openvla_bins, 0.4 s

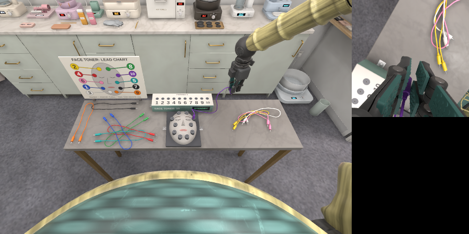R 306 -151 866, 8 58 81, 28 77 -58, 11. Base. Camera 808, 0 -60 -80

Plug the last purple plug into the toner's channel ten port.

95 102 138 111 73 132 13 128 128 128
